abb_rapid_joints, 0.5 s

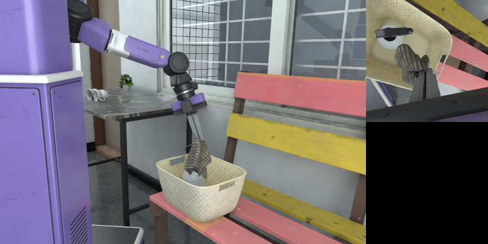R joints -18 -56 71 84 43 -55 -52, 107 -520 716, -6 -34 -94, -14 -93 34, 2. Torso joints 495. Camera -910 -545 1005, 97 8 -23, 9 -100 1
MoveAbsJ [-18.2,-56.1,71.4,83.6,43.1,-54.7,-51.9], vmax, fine, tool0;
g_MoveTo 2.3;
Set_torso [495.0];

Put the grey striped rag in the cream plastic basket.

MoveAbsJ [-26.8,-48.3,70.9,61.4,43.2,-40.0,-57.2], vmax, fine, tool0;
g_MoveTo 0.0;
